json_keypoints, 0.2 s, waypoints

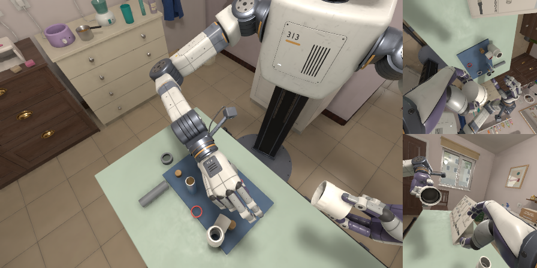R 570 61 1073, 0 71 -70, 63 54 56, 60, tips 15 10 125, 24 87 126, 6 84 125, -10 40 66, -21 39 59. L 490 212 1121, 1 -100 0, 0 0 100, 47, tips 15 -15 124, 24 -78 125, 6 -77 125, -10 -42 56, -22 -42 51. Base. Camera 720 55 1529, -44 -35 -83, -57 82 -4
{"right": {"points": [569.4, -24.4, 1157.1, 544.4, 39.7, 1050.9, 594.8, 83.0, 1095.4], "thumb": [14.9, 10.3, 124.5], "index": [23.8, 86.6, 125.6], "middle": [6.5, 84.1, 125.2], "ring": [-10.1, 40.2, 65.5], "little": [-21.1, 39.3, 59.1]}, "left": {"points": [489.6, 332.2, 1121.5, 490.3, 212.1, 1155.1, 490.3, 212.2, 1087.7], "thumb": [15.1, -15.5, 124.3], "index": [24.2, -78.2, 125.5], "middle": [6.1, -77.5, 125.4], "ring": [-10.0, -42.3, 56.1], "little": [-21.8, -41.5, 50.8]}, "base": [0.0, 0.0, 0.000]}

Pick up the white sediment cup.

{"right": {"points": [633.6, 16.6, 1154.4, 604.2, 12.0, 1031.1, 664.3, 66.4, 1042.0], "thumb": [14.8, 8.1, 124.6], "index": [23.7, 85.2, 125.6], "middle": [6.2, 85.0, 124.9], "ring": [-9.8, 40.3, 66.5], "little": [-21.0, 39.4, 60.0]}, "left": {"points": [490.4, 337.6, 1121.6, 490.0, 217.5, 1148.1, 490.0, 217.6, 1094.7], "thumb": [19.0, -55.1, 112.1], "index": [21.9, -56.8, 121.1], "middle": [6.0, -57.2, 119.2], "ring": [-9.6, -41.1, 57.1], "little": [-21.1, -40.7, 51.3]}, "base": [0.0, -0.1, 0.000]}
